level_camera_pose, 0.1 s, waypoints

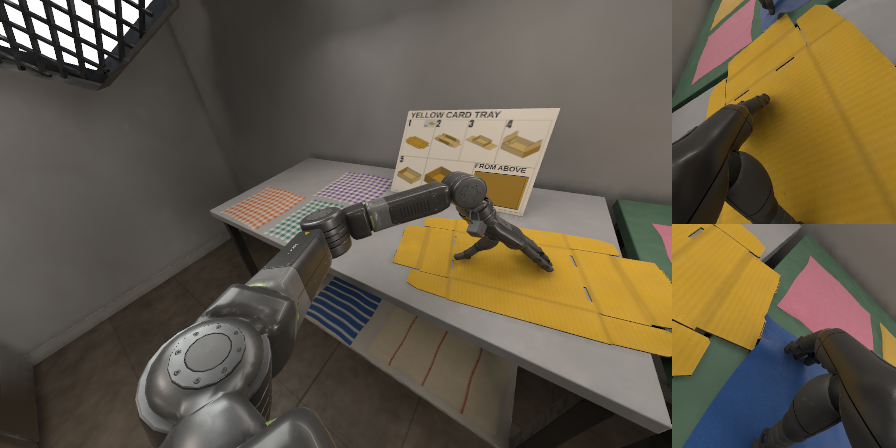R 580 427 140, 0 100 1, 57 -1 82, 96, tips 15 -12 123, 21 106 124, 4 107 125, -13 107 122, -28 104 102. L 330 445 384, 0 100 1, -95 0 31, 96, tips 15 37 106, 26 -141 100, 3 -148 107, -17 -141 102, -30 -124 85. Base. Head 55 30. Camera 1281, -8 58 81, 99 13 0
R645607285500600501557499582096t500500500i500500500m500500500r500500500l500500500 L583611346500600501405500531096t500500500i500500500m500500500r500500500l500500500 B500500500 E500500

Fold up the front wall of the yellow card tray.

R645608285500600500557500582096m501501500 L581614344498600500405498531096t501499500m499505505l500499500 E496501
